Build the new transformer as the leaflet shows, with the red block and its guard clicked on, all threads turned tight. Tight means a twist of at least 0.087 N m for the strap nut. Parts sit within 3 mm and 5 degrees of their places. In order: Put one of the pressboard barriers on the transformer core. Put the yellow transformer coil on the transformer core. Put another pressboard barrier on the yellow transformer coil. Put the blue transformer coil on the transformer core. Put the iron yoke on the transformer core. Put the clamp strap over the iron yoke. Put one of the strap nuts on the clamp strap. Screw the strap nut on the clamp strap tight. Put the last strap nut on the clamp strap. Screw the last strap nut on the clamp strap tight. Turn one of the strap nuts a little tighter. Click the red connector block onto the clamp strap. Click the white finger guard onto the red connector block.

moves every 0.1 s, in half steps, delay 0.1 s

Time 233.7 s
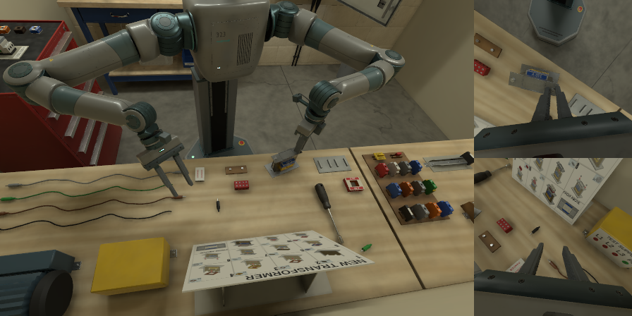C555 R469668333539582458427500431050e362608387 L576671383500600500557500582014e644607433

L501498504500356500500e501504501
L500498503499356501500
L501498501499354501500
L501498501500354500500
L501498501500354500500
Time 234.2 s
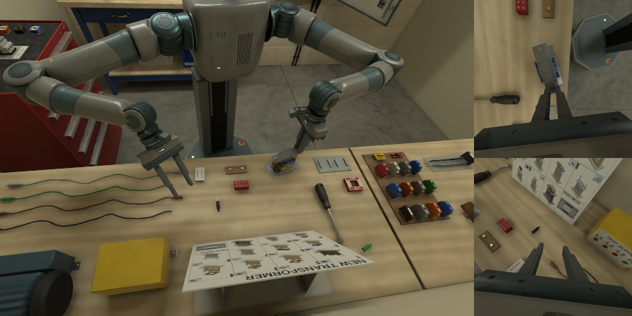C555 R469668333539582458427500431050e362608387 L576671383500600500460500592014e645608433

L500498503500354500500e499504499
L500500503500354500500
L500498503500356500500
L501500504500356500500
L501498501500360500500
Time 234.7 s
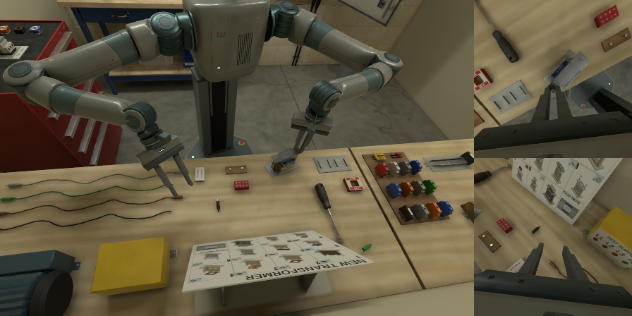C555 R469668333539582458427500431050e362608387 L576671383500600500401500515014e644609433

L503500503500386500500
L501498501500420500500
L500498503500456500500
L500498503
hold
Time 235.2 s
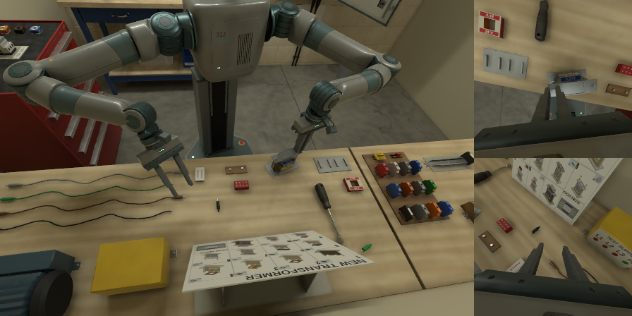C555 R469668333539582458427500431050e362608387 L576671383500600500412500452014e644611433

L503498503500498500493
hold
hold
hold
L501498501497508500500
L501498501499546499500e503492500
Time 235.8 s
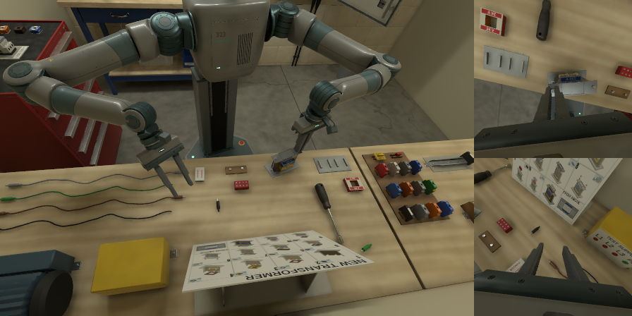C555 R469668333539582458427500431050e362608387 L576671383500600500413500450009e644611433

L501498501499592499500
L501498501500626500500
L501498501500642500500
L501498501500648500500
L503498503499650501500e500490500
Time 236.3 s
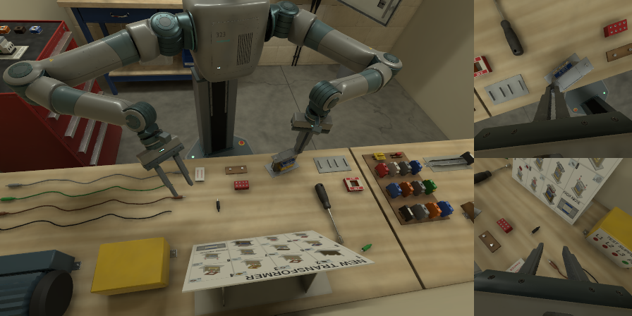C555 R469668333539582458427500431050e362608387 L576671383500600500401500517009e644610433

L503498503499650501500
L503498503499650501500
L503498503499650499500
L501498501499650499500
L501498501499650499500e500488497
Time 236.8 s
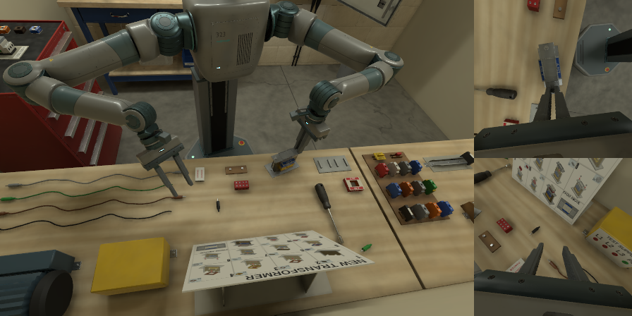C555 R469668333539582458427500431050e362608387 L576671383500600500466500594009e645608433

L501498501500650500500
L501498501500648500500
L501498501500648500500
L501498501499650499500
L501498501497650500500e501492501
